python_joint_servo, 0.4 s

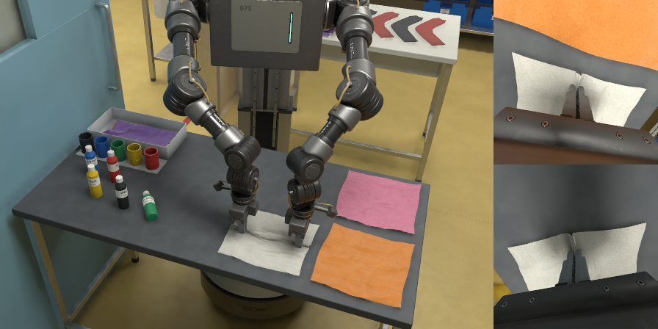R joints 74 -4 -117 59 -60 -1 80, 530 -32 14, 0 0 -100, -97 24 0, 2. L joints 78 5 -127 61 -51 7 48, 573 141 14, 0 0 -100, 97 -24 0, 2. Torso joints 869. Base. Camera 1684 65 1142, -79 -6 -61, -9 100 1
right.servo_j([1.288, -0.070, -2.040, 1.028, -1.046, -0.020, 1.400])
right.gripper.move(0.002)
left.servo_j([1.368, 0.094, -2.216, 1.058, -0.896, 0.123, 0.831])
left.gripper.move(0.002)
torso.move(0.869)
base.move(0.000, 0.000, 0.000)

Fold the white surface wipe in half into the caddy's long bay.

right.servo_j([1.327, -0.047, -2.008, 1.098, -1.085, -0.029, 1.432])
right.gripper.move(0.000)
left.servo_j([1.411, 0.117, -2.192, 1.123, -0.926, 0.112, 0.852])
left.gripper.move(0.005)
